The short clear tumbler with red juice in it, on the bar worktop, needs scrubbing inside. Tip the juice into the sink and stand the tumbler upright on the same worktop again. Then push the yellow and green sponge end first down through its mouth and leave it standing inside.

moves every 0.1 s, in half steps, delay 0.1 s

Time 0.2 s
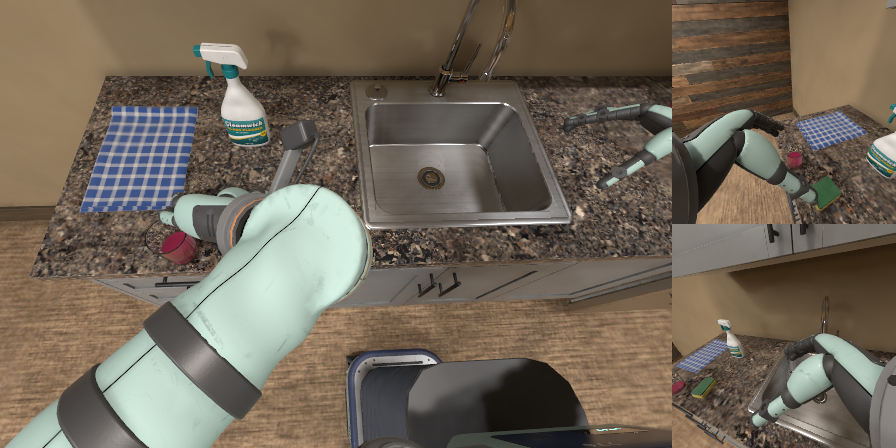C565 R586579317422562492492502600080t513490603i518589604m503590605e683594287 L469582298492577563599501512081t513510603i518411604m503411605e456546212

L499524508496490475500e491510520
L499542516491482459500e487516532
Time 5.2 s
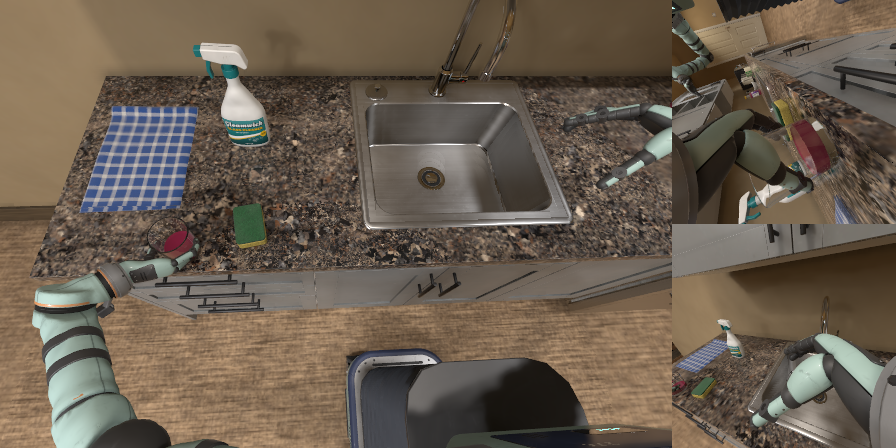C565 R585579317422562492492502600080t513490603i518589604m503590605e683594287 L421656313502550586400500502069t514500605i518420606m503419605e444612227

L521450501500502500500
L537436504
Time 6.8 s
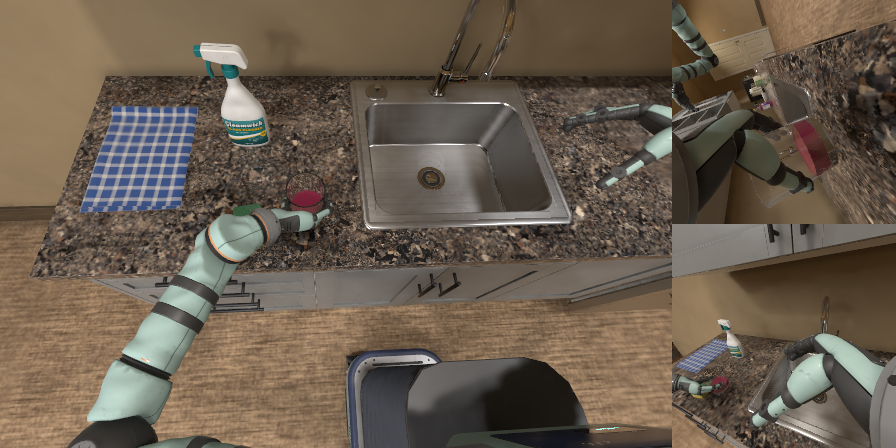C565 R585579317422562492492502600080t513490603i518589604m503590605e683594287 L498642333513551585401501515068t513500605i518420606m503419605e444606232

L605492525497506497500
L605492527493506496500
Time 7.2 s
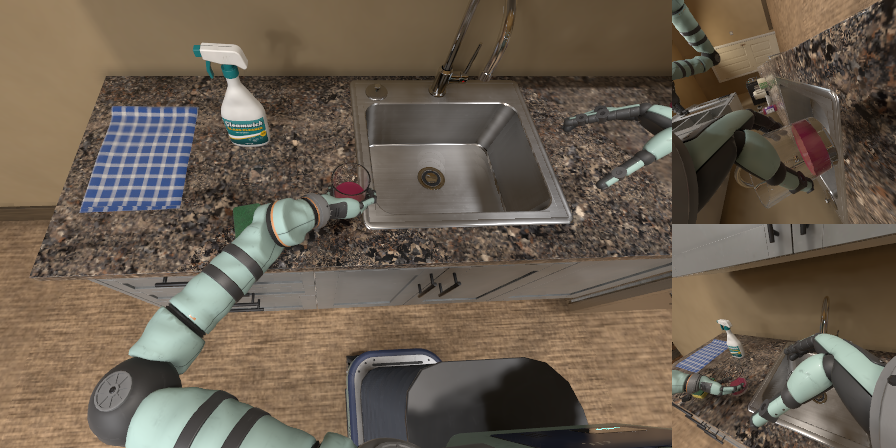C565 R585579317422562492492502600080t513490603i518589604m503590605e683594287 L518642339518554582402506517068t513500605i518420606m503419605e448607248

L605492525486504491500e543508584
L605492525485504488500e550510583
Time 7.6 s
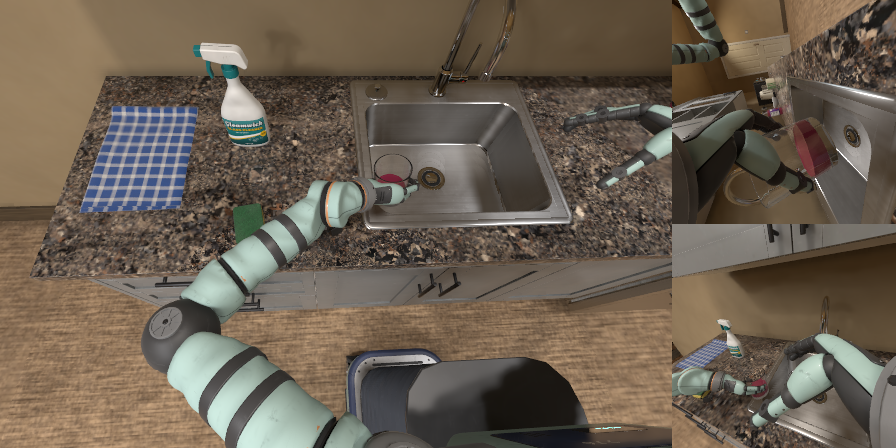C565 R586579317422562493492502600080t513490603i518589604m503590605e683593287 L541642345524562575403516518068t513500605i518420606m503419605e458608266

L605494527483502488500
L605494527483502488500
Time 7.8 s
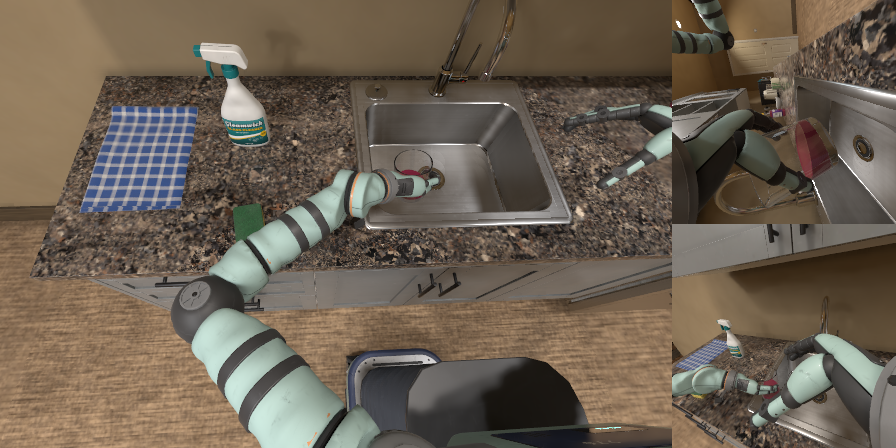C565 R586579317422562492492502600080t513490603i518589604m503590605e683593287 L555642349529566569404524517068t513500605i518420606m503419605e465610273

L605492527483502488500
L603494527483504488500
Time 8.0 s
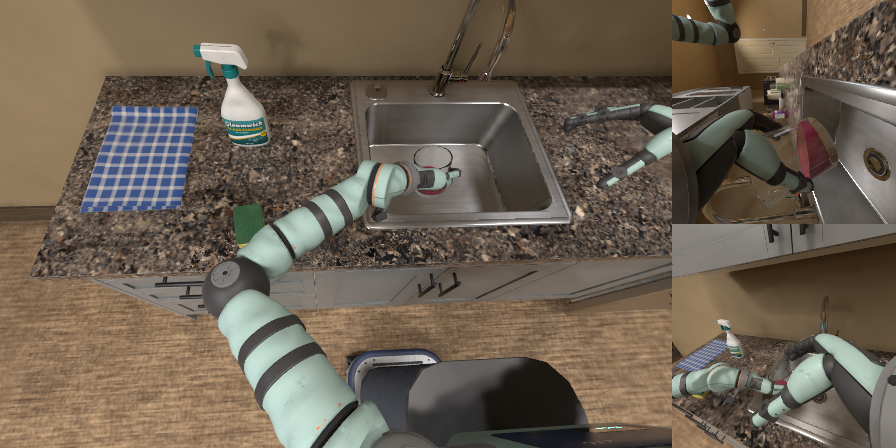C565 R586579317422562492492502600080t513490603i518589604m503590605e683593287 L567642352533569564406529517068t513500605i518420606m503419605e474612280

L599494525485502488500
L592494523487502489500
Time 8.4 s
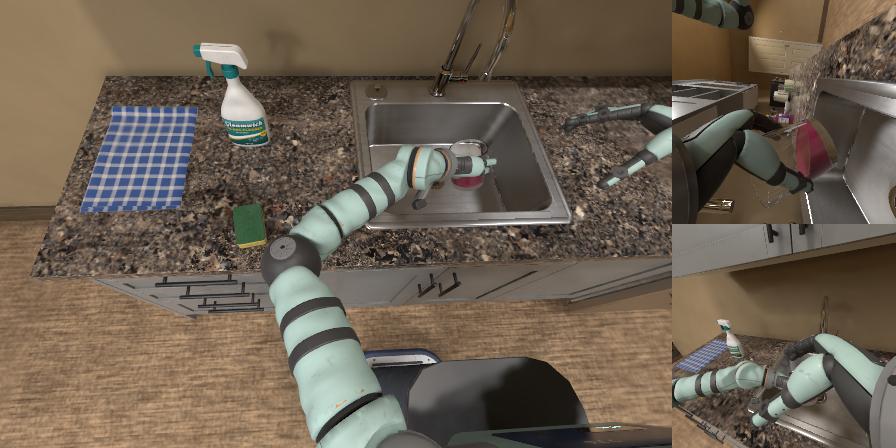C565 R586579317421561492492502600080t513490603i518589604m503590605e683593287 L583642356539573557408537515069t513500605i518420606m503419605e490614288

L520494503
L505496498501500498500
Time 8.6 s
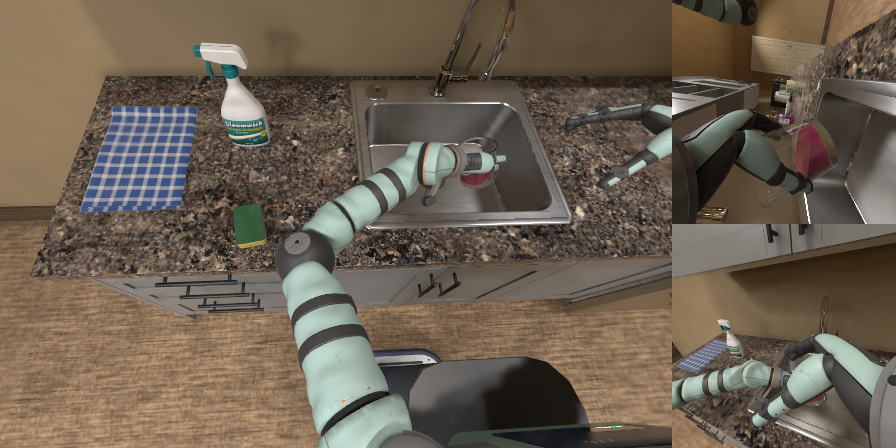C565 R586579317421561492492502600080t513490603i518589604m503590605e683593287 L586642357539573556409538514069t512501605i518420606m504419605e493614290

hold
hold
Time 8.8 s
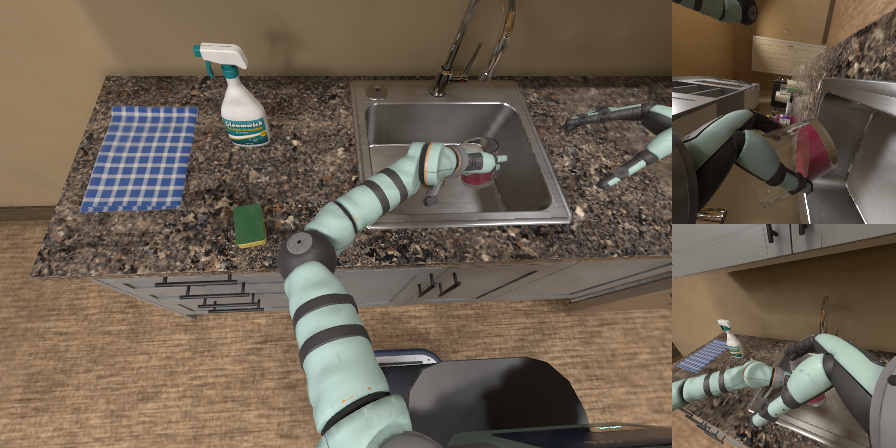C565 R586579317421561492492502600080t513490603i518589604m503590605e683593287 L586642357540573556409539514069t512501605i518420606m504419605e493615289

L499494497
hold
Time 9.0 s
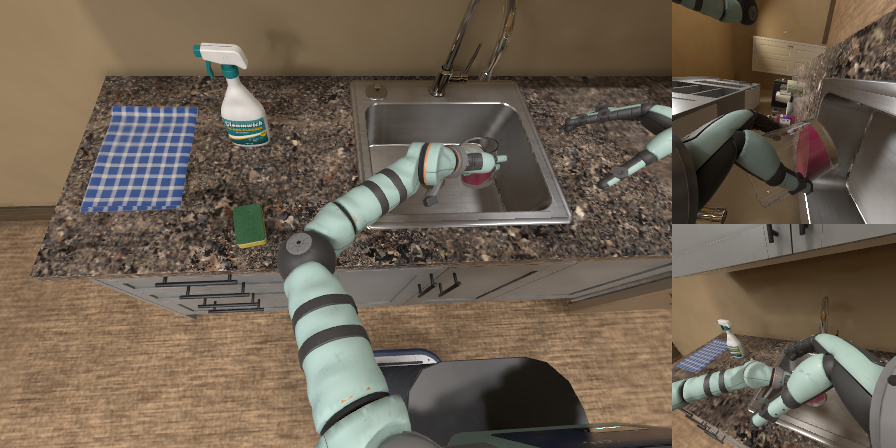C565 R586579317421561492492502600080t513490603i518589604m503590605e683593287 L586642357540573556409539514069t512501605i518420606m504419605e493615289

L497494497
L495494496
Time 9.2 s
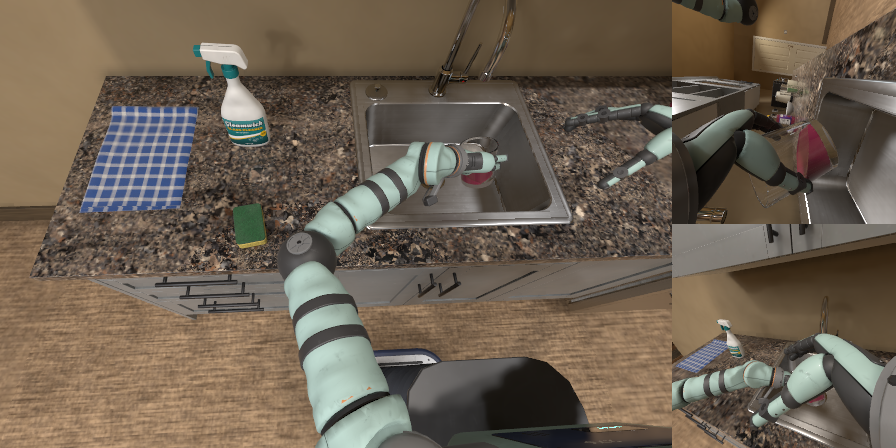C565 R586579317421561492492502600080t513490603i518589604m503590605e683593287 L586642357540573556409539514069t512501605i518420606m504419605e493615289

Lt501473499
hold
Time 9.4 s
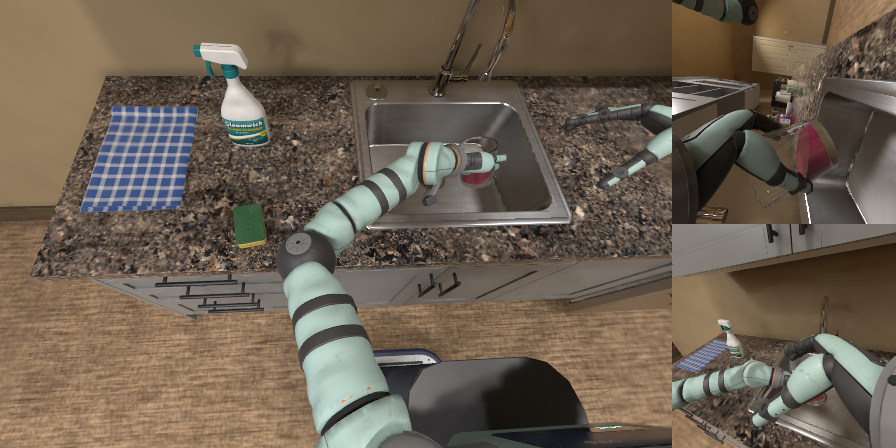C565 R586579317421561492492502600080t513490603i518589604m503590605e683593287 L586642357540573556409539514069t512501605i518420606m504419605e493615289

hold
L499496497497500497500
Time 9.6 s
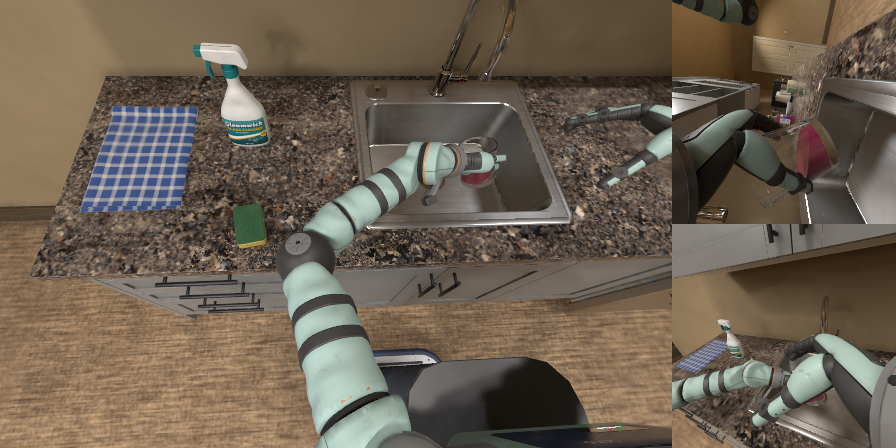C565 R586579317421561492492502600080t513490603i518589604m503590605e683593287 L586642357540573556409539514069t512501605i518420606m504419605e493615289

L499496497492500493500
L497494497483500488500
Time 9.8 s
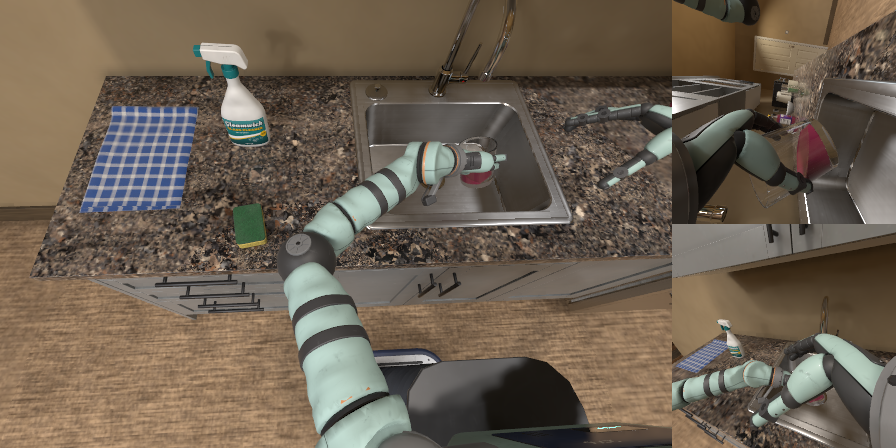C565 R586579317421561492492502600080t513490603i518589604m503590605e683593287 L586642357542574552410543512069t512501605i518420606m504419605e493616289

L496494501476500483500
L496494501474500483500t502473499
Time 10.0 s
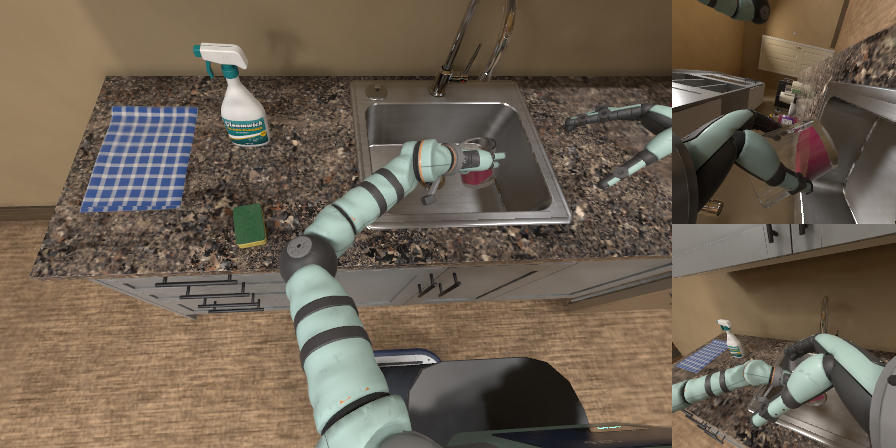C565 R586579317421561492492502600080t513490603i518589604m503590605e683593287 L585642357546575547413548509069t512501605i518421606m504419605e494618289

L496496499473500480500
L496496501471500480500
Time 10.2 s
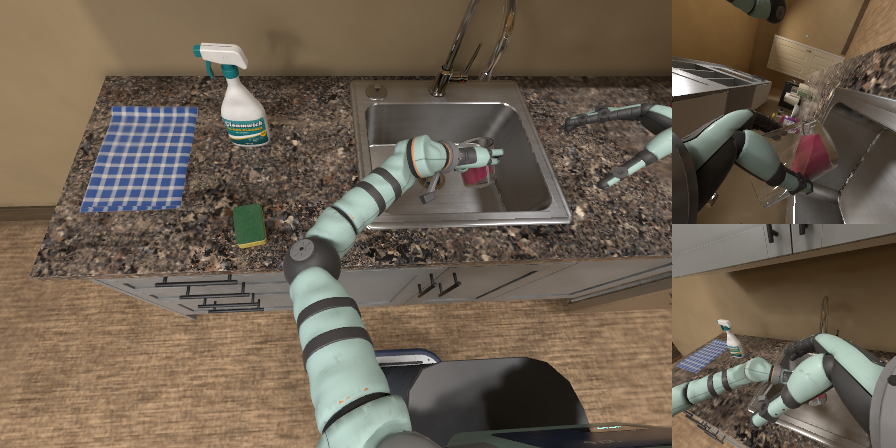C565 R586579317421561492492502600080t513490603i518589604m503590605e683593287 L585642357553576536417556502069t513501605i518421606m504419605e496620288

L497496501471500480500
L496496501471500480500
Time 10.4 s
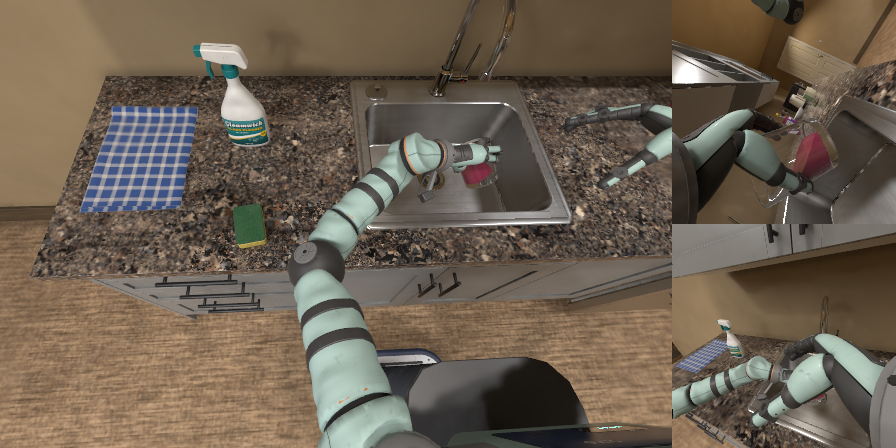C565 R586579317421561492492502600080t513490603i518589604m503590605e683593287 L585642358558576530421561497069t513501605i518421606m504419605e498621288

L496496501473500480500
L496496501472498482500
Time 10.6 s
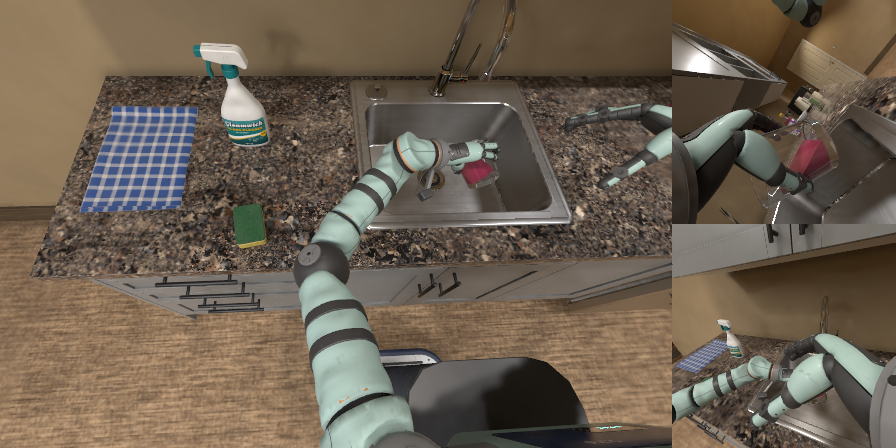C565 R586579317421561492492502600080t513490603i518589604m503590605e683593287 L585642358564574521426566490069t513501605i518421606m504419605e500623288

L498496499474498483500
L496496499474500483500
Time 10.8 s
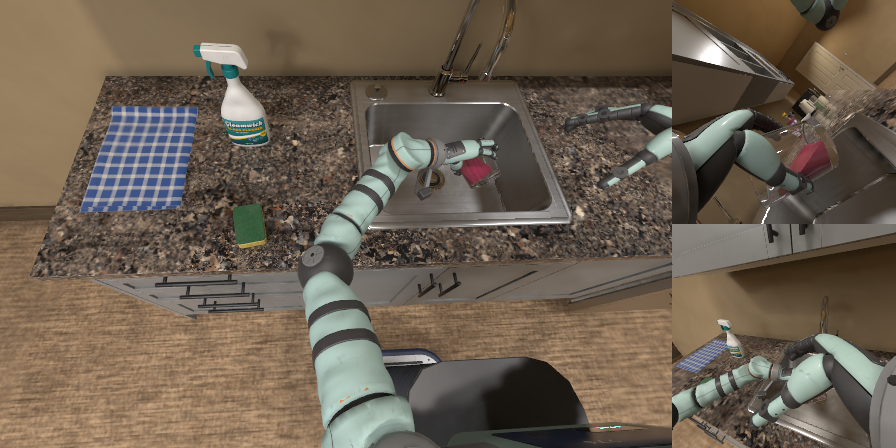C565 R586579317421561492492502600080t513490603i518589604m503590605e683593287 L585642358569571512432570481069t513501605i518421606m504419606e501624288

L496496499475500481500
L498498499477500481500
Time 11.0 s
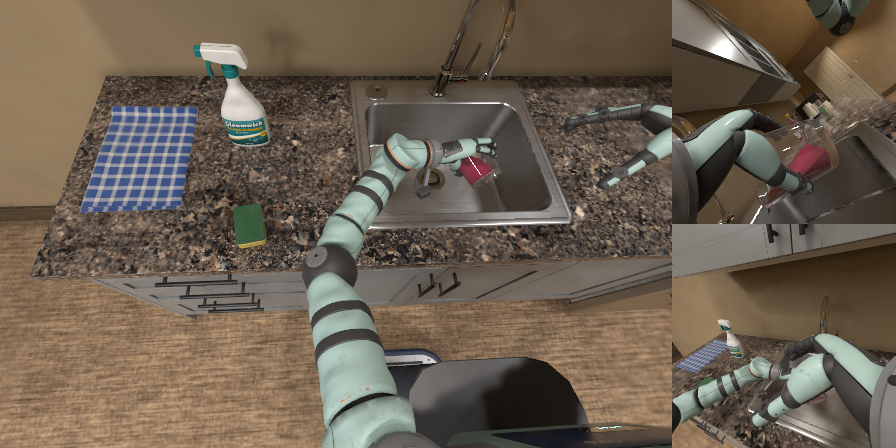C565 R586579317421561492492502600080t513490603i518589604m503590605e683593287 L585642358573568507435572476069t512501605i518421606m504419606e503625288

L498498499476500483500
L496496499476500483500t503473499i499516500m500509500
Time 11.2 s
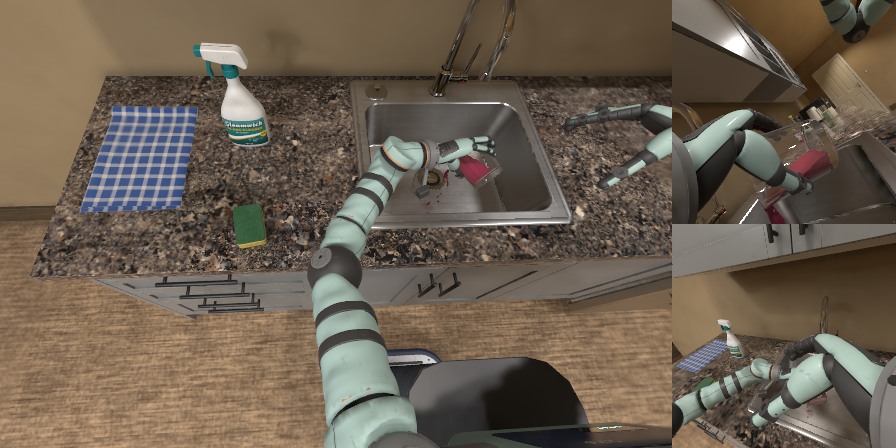C565 R586579317421561492492502600080t513490603i518589604m503590605e683593287 L585642358578563501440574469069t512501605i518421606m504419606e505625288

L496496499474500483500
L497498497474500483500
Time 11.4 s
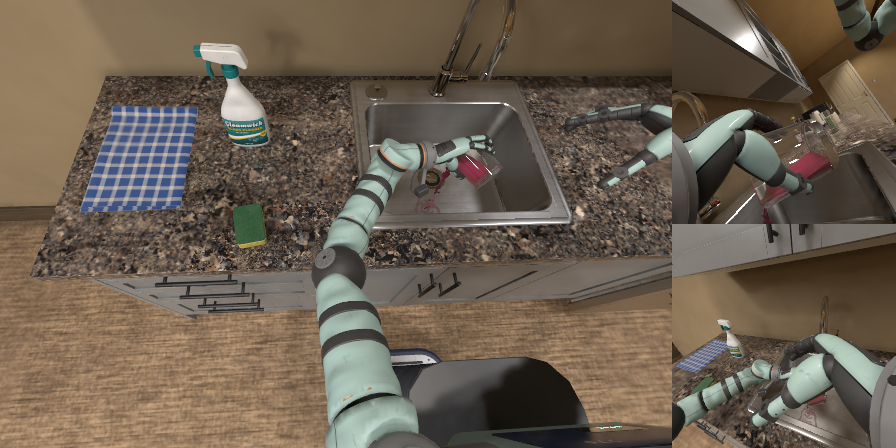C565 R586579317421561492492502600080t513490603i518589604m503590605e683593287 L585642358582558495445574462069t513501605i518421606m503420606e507626288

L497498497476500483500
L499498497478500484500
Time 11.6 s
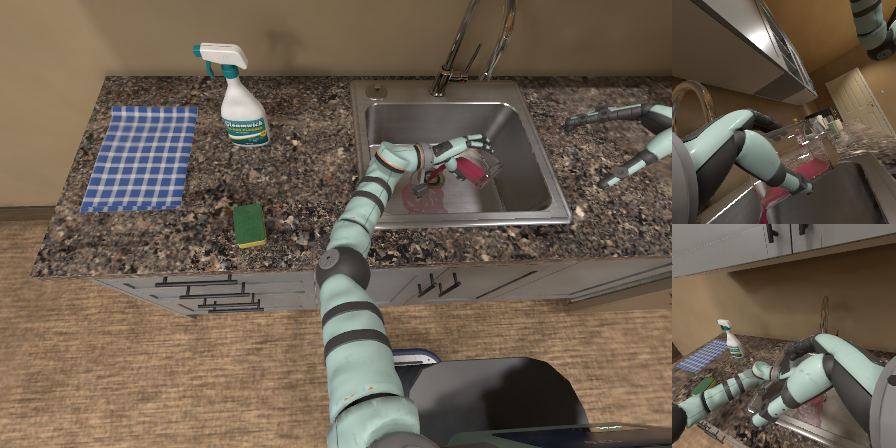C565 R586579317421561492492502600080t513490603i518589604m503590605e683593287 L585642358585551490450574455068t513501605i518421606m503420606e508627287

L498498499479500487500
L499496497484500490500
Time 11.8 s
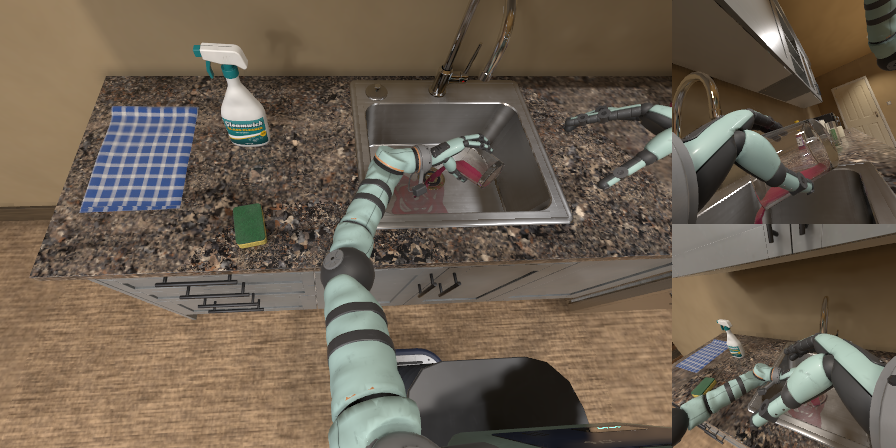C565 R586579317421561492492502600080t513490603i518589604m503590605e683593287 L585642358588546486454572449068t513501605i517421606m503420606e510627288

L499496497490500492500
L497496497
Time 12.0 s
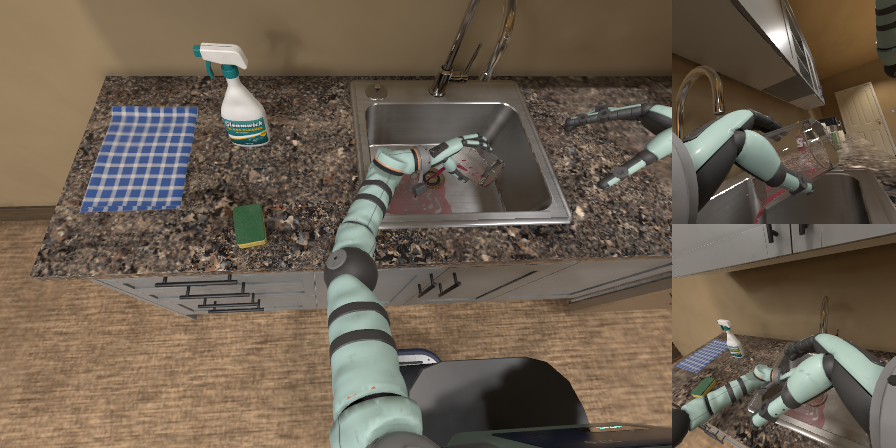C565 R586579317421561492492502600080t513490603i518589604m503590605e683593287 L585642358589542483456571445068t513501605i517421606m503420606e511627288

hold
hold
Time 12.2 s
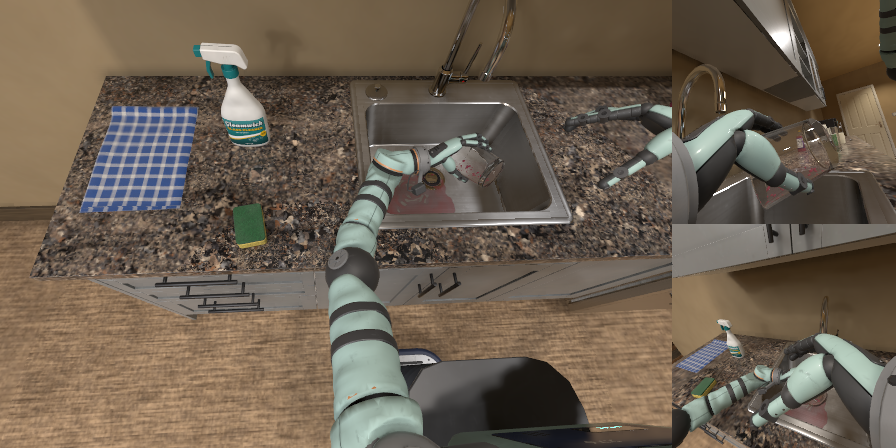C565 R586579317421561492492502600080t513490603i518589604m503590605e683593287 L585642358589542483456571445068t513501605i517421606m503420606e511627288

hold
hold
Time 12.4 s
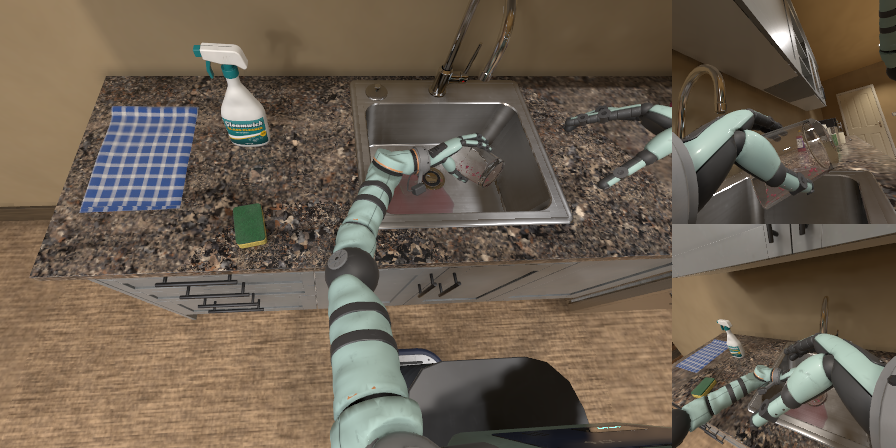C565 R586579317421561492492502600080t513490603i518589604m503590605e683593287 L585642358589542484456571445068t513501605i517421606m503420606e511627288

hold
L498496493
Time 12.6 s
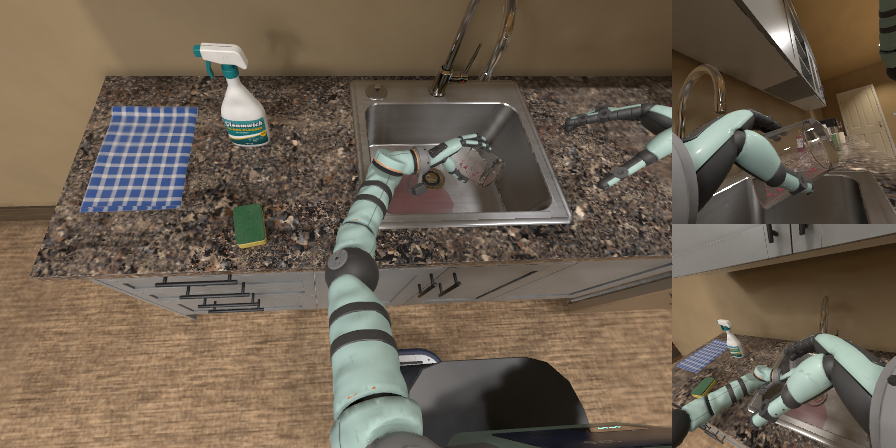C565 R586579317421561492492502600080t513490603i518589604m503590605e683593287 L585642358589542484456571445068t513501605i517421606m503420606e511627288

hold
hold
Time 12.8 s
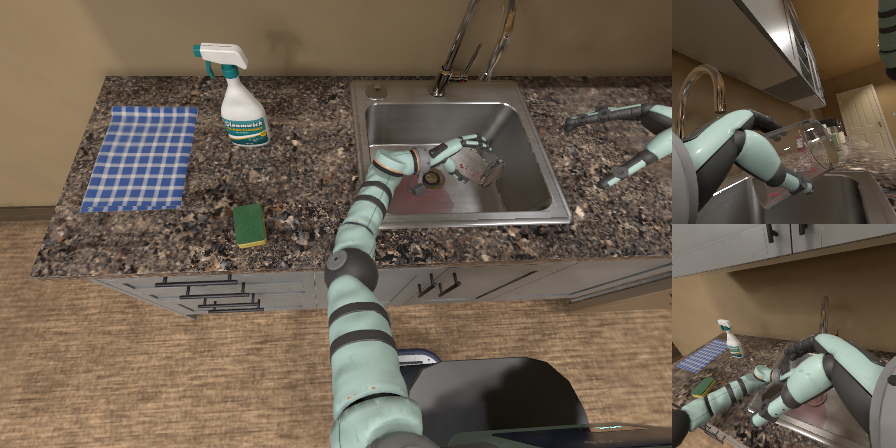C565 R586579317421561492492502600080t513490603i518589604m503590605e683594287 L585642358589542484456571445068t513501605i517421606m503420606e511627287

hold
L497494497505500504500
